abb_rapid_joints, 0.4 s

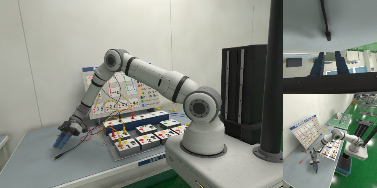R joints 54 59 80 63 67 45, 572 -395 57, 63 53 -57, -65 76 0, 23. Torso joints 512. Base. Camera 478 441 421, -38 -91 -19, -91 40 -7
MoveAbsJ [54.1,58.8,79.8,62.7,67.4,45.3], vmax, fine, tool0;
g_MoveTo 23.2;
Set_torso [511.6];
Set_base [0.0,0.0,0.0];

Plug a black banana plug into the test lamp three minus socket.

MoveAbsJ [54.2,63.0,78.4,64.1,66.6,42.6], vmax, fine, tool0;
